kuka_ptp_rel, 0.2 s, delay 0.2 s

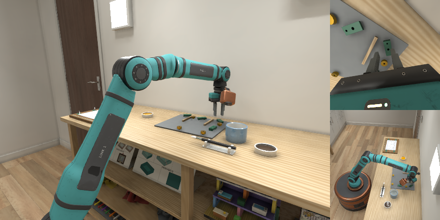R joints -2 25 72 0 82 122, 909 33 902, 0 0 -100, 87 -49 0, 32. Base. Camera 36 -621 1180, 58 78 -23, 80 -60 -2

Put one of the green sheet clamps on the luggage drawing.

; hold
